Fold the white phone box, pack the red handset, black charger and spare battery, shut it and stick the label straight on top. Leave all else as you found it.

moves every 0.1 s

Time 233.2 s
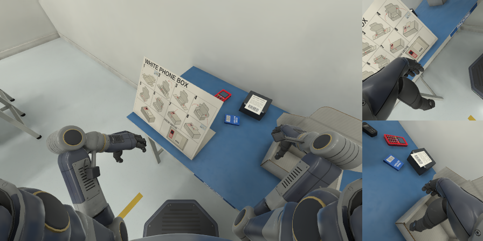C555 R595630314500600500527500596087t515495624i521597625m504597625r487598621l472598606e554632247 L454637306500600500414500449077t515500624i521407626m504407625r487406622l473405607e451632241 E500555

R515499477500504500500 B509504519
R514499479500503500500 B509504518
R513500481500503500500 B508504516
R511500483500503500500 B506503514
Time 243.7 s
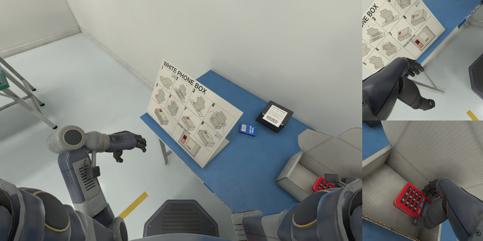C555 R638645273509599490572500569059t515507625i521581625m504581625r487580621l473577609e553632248 L454637307500600500414500449077t515500624i521407626m504407625r487406622l473405607e451632241 E500555

R499531500
R499525500
R500518500t501532495i500480497m501492499r500495500
R500510499t500511500i500493500m500497500r500498500
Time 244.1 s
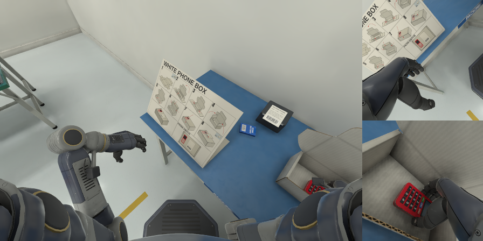C555 R638655273510599490572500569059t515507625i521581625m504581625r487581622l473577609e547632242 L454637307500600500414500449077t515500624i521407626m504407625r487406622l473405607e451632241 E500555

Rt500499500i500501500m500501500r500501500l500501500
R499499499t500498500i500502500m500502500r500502500l500503500
Rt500498500i500503500m500504500r500504500l500504500
Rt500497500i500504500m500504500r500505500l500505500
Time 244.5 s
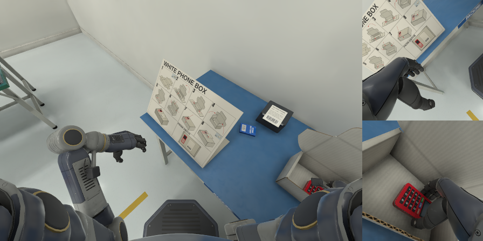C555 R638655273510599490572500569065t515504625i521584626m504584625r487583622l473580609e547632242 L454637307500600500414500449077t515500624i521407626m504407625r487406622l473405607e451632241 E500555

Rt500494500i500508500m500508500r500509500l500511499
Rt500497500l500510499
Rt500500499
Rt500502500
Rt500502500
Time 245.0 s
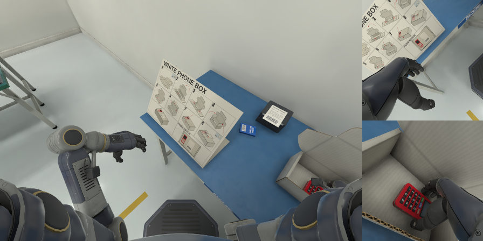C555 R638655273510599490572500570075t515501624i521591626m504591625r487591622l473591608e547632242 L454637307500600500414500449077t515500624i521407626m504407625r487406622l473405607e451632241 E500555

Rl500501500
hold
Rl500502500
hold
R499496499
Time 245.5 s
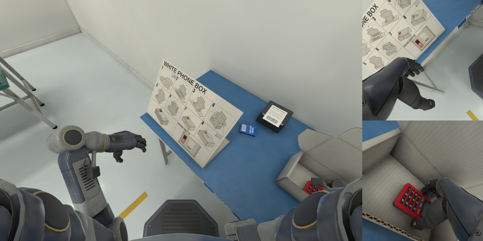C555 R638655273510599490572500570074t515502624i521591626m504591625r487591622l473591608e547632242 L454637307500600500414500449077t515500624i521407626m504407625r487406622l473405607e451632241 E500555

R499479499
R499461498
R498453499
R494455501501499501500t500499500i500502500m500501500r500502500l499503499
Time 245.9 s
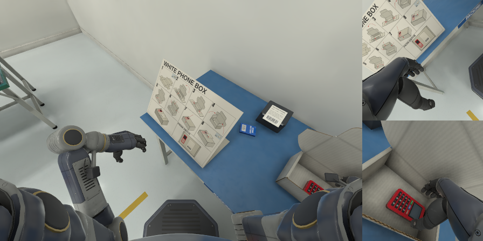C555 R637639273510599490572500570074t515502624i521591626m504591625r487592622l473591608e553632248 L454637307500600500414500449077t515500624i521407626m504407625r487406622l473405607e451632241 E500555

R484466511502498502500
R474479521502496503500t500497500i500503500m500503500r500503500l499504498
R465488530503494504500
R459492534504494505500t500497500i500503500m500503500r501503500l500503499
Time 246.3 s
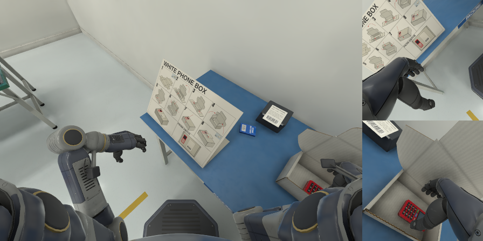C555 R624630284506600495567500574080t515499624i521594626m504594625r487595622l473593608e555632250 L454637307500600500414500449077t515500624i521407626m504407625r487406622l473405607e451632241 E500555

R458494536504492505500m500502500
R460496536504489504500m500502500l499504498
R462497535503485504500t500499500r500501500
R463498535502481503500
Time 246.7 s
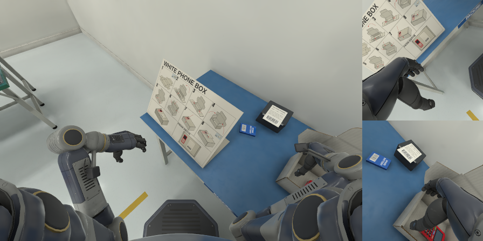C555 R609629298501600499555500584083t515498624i521596626m504596625r488596622l473594607e552632246 L454637307500600500414500449077t515500624i521407626m504407625r487406622l473405607e451632241 E500555

R465498535501478501500
R467499535501475501500
R469500536501474501500
R473501537500474500500
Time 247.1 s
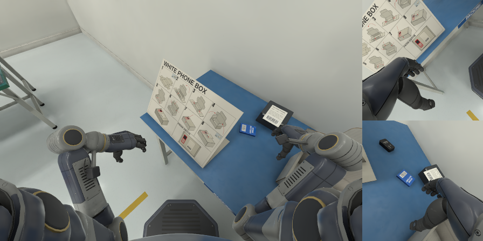C555 R592629316500600500516500599084t515497624i521596626m504596625r488597622l473594608e555632249 L454637307500600500414500449077t515500624i521407626m504407625r487406622l473405607e451632241 E500555

R477501540500474500500
R481501543501474501500
R484502544501474500500
R486503544501474500500
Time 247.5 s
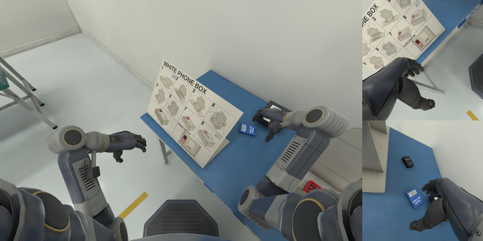C555 R584630335500600499476501597084t515497624i521596626m504596625r488597622l473594608e561630262 L454637306500600500414500449077t515500624i521407626m504407625r487406622l473405607e451632241 E500555

R486503544501474500500
R484503544501474500500
R480504542501475500500
R475506540501476500500
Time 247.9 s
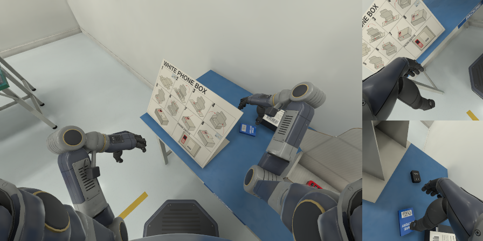C555 R576632354500600499441501580084t515497624i521596626m504596625r488597622l473594608e566624277 L454637306500600500414500449077t515500624i521407626m504407625r487406622l473405607e451632241 E500555

R469508538501476500500
R466508536501476501500
R464509535501476501500
R463509535501477500500
